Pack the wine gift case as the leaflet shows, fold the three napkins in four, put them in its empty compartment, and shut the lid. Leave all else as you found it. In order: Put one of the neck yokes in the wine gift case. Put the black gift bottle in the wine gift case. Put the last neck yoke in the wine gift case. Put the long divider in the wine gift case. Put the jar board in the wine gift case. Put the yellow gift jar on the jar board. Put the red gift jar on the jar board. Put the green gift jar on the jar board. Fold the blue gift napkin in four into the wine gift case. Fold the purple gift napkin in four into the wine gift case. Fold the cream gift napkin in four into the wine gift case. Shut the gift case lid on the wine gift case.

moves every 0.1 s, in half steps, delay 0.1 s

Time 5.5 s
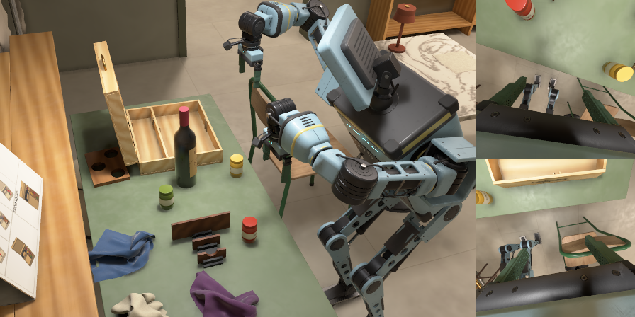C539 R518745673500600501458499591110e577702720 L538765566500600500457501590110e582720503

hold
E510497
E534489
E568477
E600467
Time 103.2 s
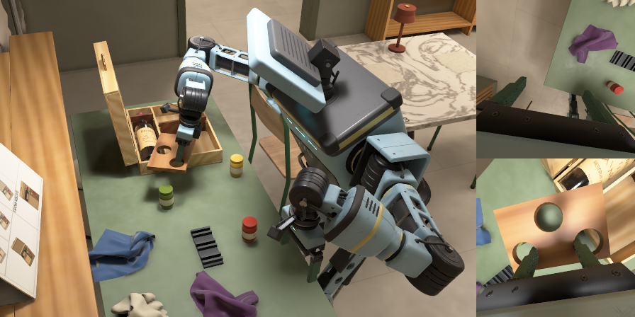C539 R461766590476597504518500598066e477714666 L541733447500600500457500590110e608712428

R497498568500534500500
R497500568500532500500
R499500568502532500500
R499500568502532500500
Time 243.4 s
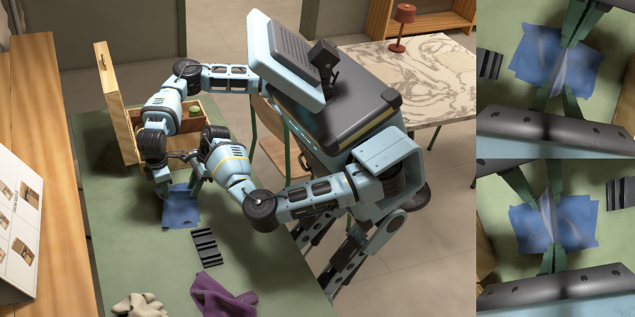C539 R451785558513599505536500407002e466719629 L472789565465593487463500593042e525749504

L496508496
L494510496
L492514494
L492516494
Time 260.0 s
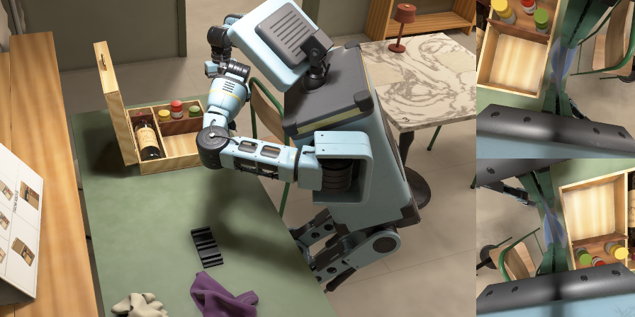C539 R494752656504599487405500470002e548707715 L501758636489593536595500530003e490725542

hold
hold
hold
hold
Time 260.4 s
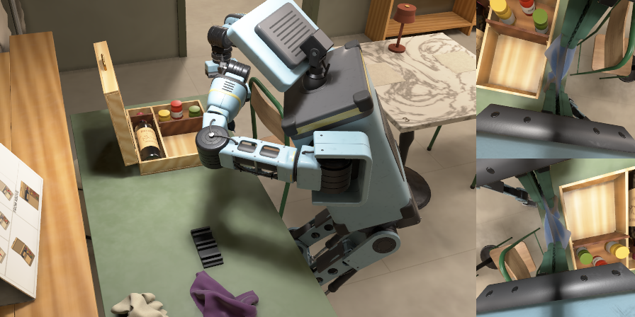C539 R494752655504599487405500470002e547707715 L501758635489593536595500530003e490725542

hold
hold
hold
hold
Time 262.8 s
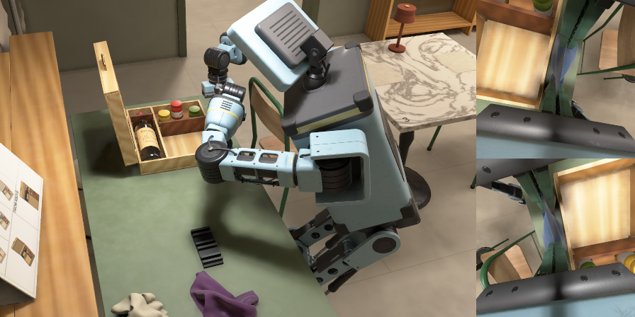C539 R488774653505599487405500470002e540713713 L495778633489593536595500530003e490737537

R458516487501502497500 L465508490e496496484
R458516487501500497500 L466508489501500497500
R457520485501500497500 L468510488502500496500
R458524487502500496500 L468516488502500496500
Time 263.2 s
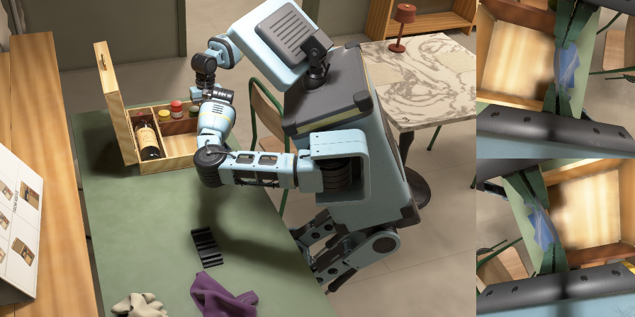C539 R479778650507599487405503470002e531714707 L488780631491593536595497530004e490737534

R458532487502500496500 L466522489501500497500
R461536488501500497500 L470530492501500497500
R464538489501500497500 L471532489502500496500
R464534489 L471528489502500496500
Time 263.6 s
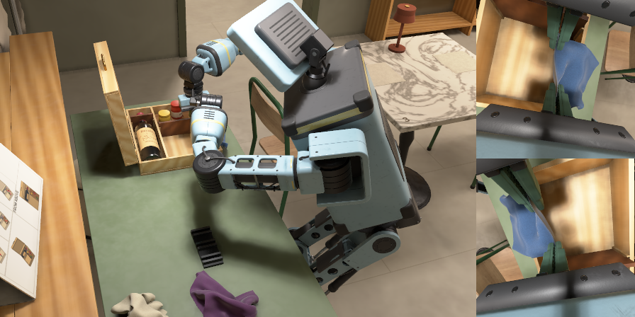C539 R470784648510599488405506470002e523718700 L481786629494593537595495530004e490741531

R466530489502500499500 L471524489501500497500
R467524491502500499500 L472518491
R473518493e476504474 L474514492499500498500
R477512492 L480510493501500497500
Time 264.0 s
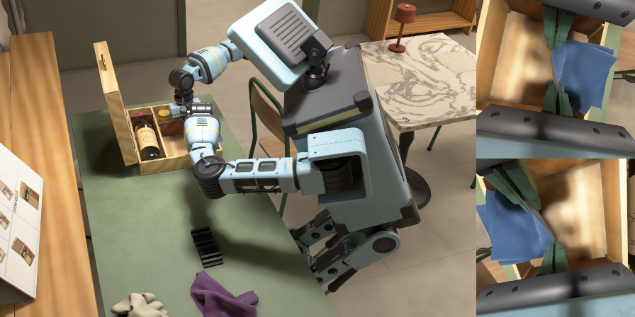C539 R462791645512599489405508470002e517720694 L474791627496592538595492530004e490743530

R483508494500500500500 L485506495
R489506497 L488504495
R495504499
hold
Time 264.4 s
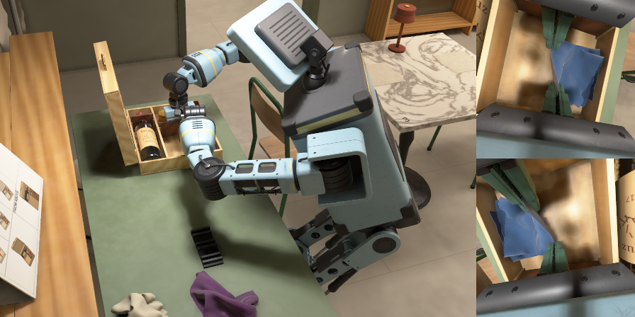C539 R459792644512599489405509470002e515721692 L471792626497592538595491529004e490744530

hold
R493502500 L494502497
R486504496 L485504495
R478508494 L479506491
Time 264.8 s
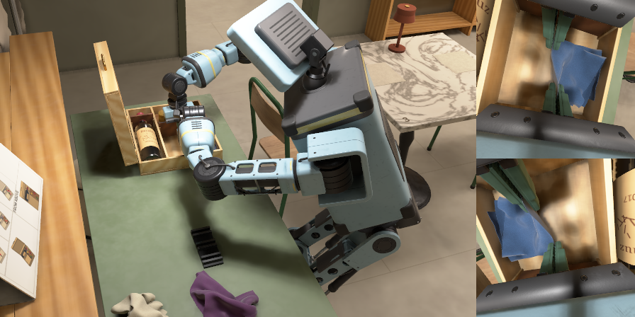C539 R458793644512599489405508470002e514722691 L469793626497592538595491529004e490744530

R473510493 L474506492
R474508492 L474506492
R480506493 L480506493
R484506496 L485504495
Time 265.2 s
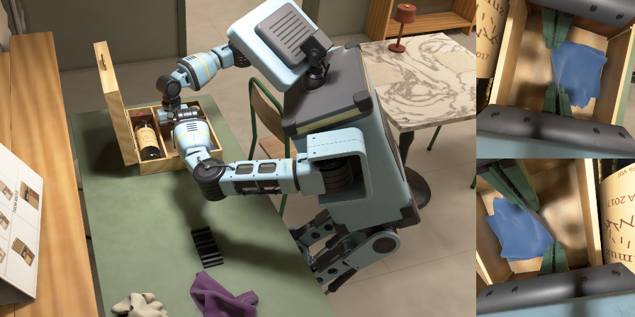C539 R452794642512599489405508470002e511723686 L464794624497592538595491529004e490744530

R489504497502500499510 L489502497500500500508
hold
R498498501501500502516 L499498498500500500513
L500498500
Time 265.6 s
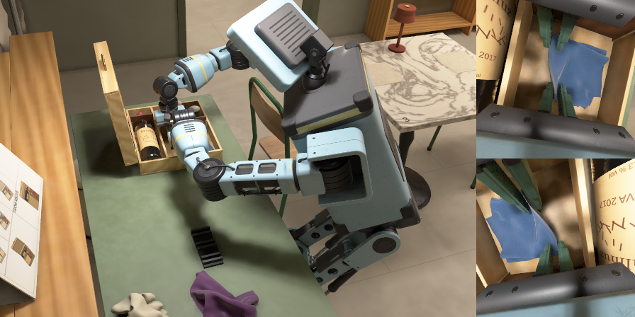C539 R451795642512599489405509470022e510724684 L463795624497592538595491529022e490744530

hold
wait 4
R499500498
hold
hold
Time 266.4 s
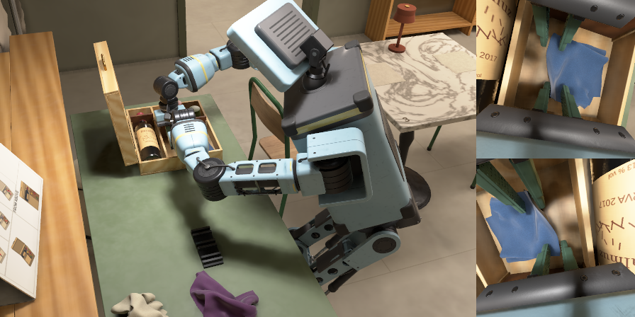C539 R451794642512599490405508470022e510724684 L463794624497592538595491529022e490744530

hold
R497500499 L496500498
R495500499 L491498496
R492496498498500501500 L485496495499500503500
R491492496 L484492496
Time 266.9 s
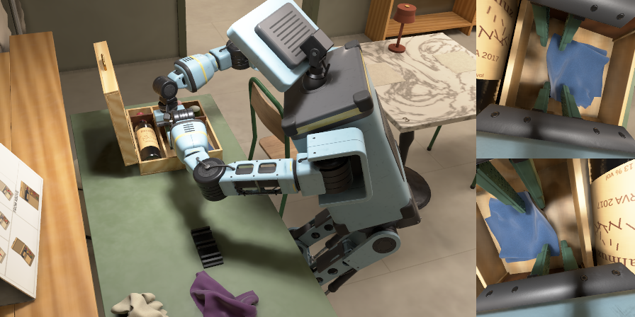C539 R450794642512599489405508470022e509724684 L461794623497592538595491529022e490744530

R491488496499500503500 L481488495499500503500
R491484496 L481486495
R492480498499502503500 L480482493499500503500e495480499
R492478498499500505500 L480476493498500504500
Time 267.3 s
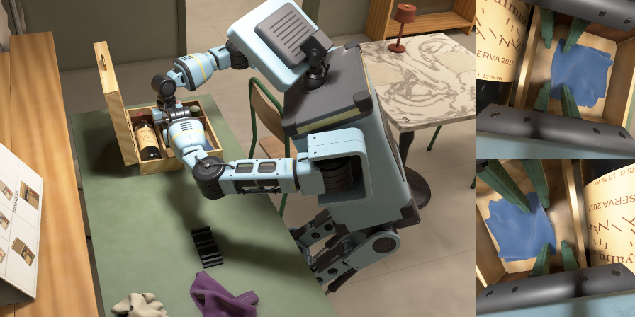C539 R448791641511599489405507470022e509722683 L457792622495592538595493529022e489741530

R495472499499500505500e503480505 L484470496499498505500
R498464501e507476508 L491466496
R502452503499500503500e510474513 L499452491499500503500
R508442507498500504500e515474522 L509444488498500504500
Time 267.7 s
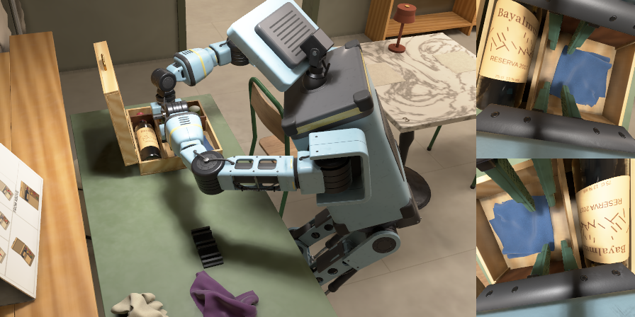C539 R447784641507599488405504470022e510718685 L454785621492593537595496530022e488736528

R512436509498500504500e518470524 L515436489499500505500
R515440510499500503500e515468519 L519440489
R512452509 L516450488
R508466507 L514466492498502501500
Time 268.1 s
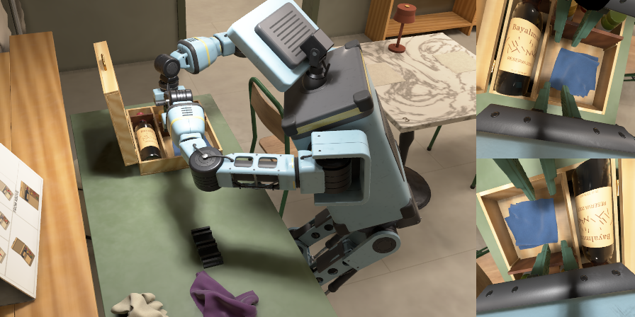C539 R450771643504599487404500470022e514711689 L458771618489593536595500530022e487730525

R505482504500500500500 L507482496
L502494499500500500500
hold
hold
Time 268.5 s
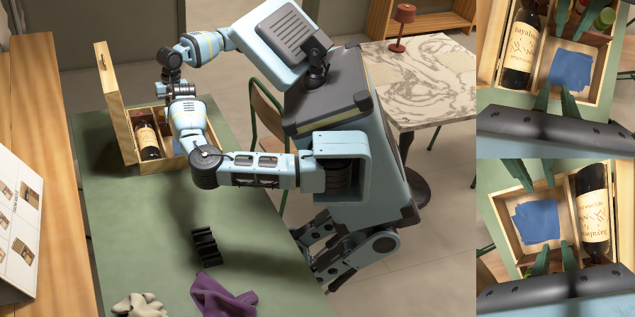C539 R451768643504599487404500471022e514710690 L459768617489593536595500530022e486729524

R515502498 L503496485500496500500
R532504495502500499500 L509490467499490498503
R547504494505500497500 L513484451497486499500
R558506492507500496500 L515480441497484499500
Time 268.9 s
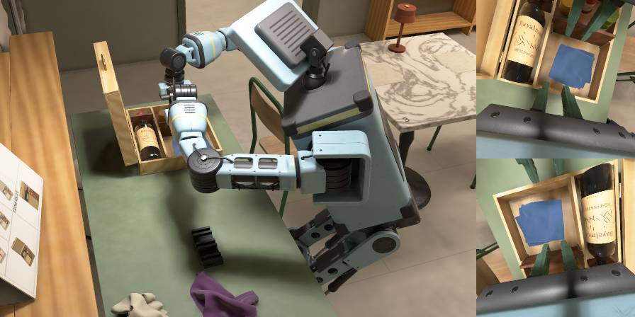C539 R457769642505599489404502471022e517710693 L461766611487593534593500536025e486728518

R565508493507500496500 L517478433496482498500
R569510492504498495500e523492524 L518478427496480498503
R569510492504498495500 L518478427496480498500e504482438
R568510491506500494503 L517478428495480496500
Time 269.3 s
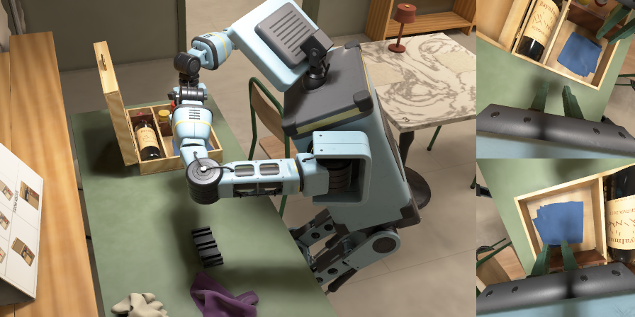C539 R472771641508599493405505470022e522709698 L464761595483594530587500549028e486726504

R565514488506500494500 L515480438496482498500
R562522488 L514484448496486498500
R558530485 L509488460496490498500
R548538484 L507492473497492499503
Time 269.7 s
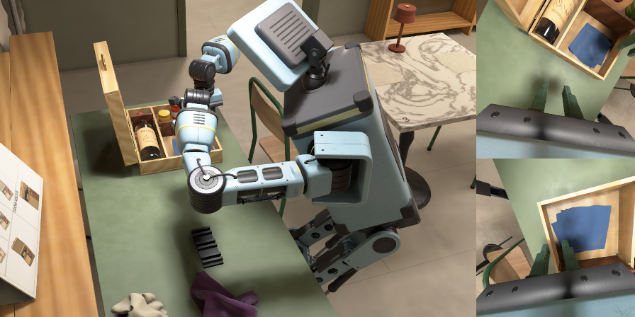C539 R485775637510599496405508470025e525711702 L467757583481595525581500559028e487724495

R532550488502500499500 L504496486
R517558493e494520497
R507556496e493516495
R502550499
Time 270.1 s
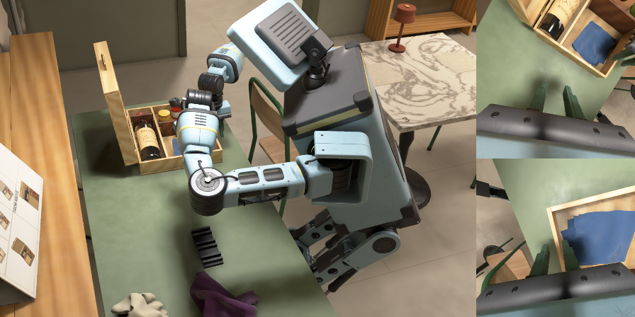C539 R490787636510599496405509470025e524715701 L468757581481595524580500561031e488723494

R500538500
R500528500 L500500500
R500514500
hold
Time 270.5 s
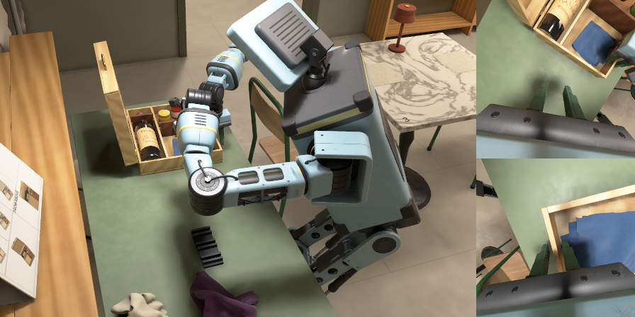C539 R490794636510599496405509470025e523718701 L468757581481595524580500560031e488723494

hold
R500502500
R500506500
R500510500
R499512498
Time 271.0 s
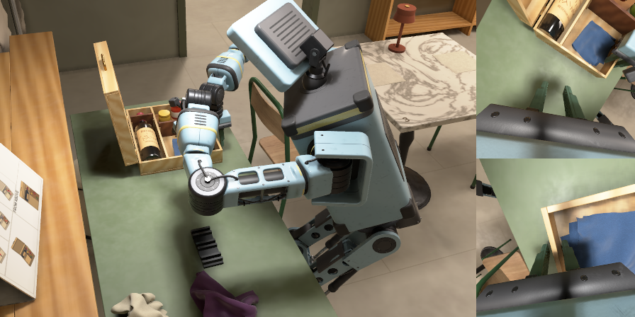C539 R490795636510599496405509470025e523719701 L468757581481595524580500560031e488723494

R499514498
R500514500
R500510500
R500506500
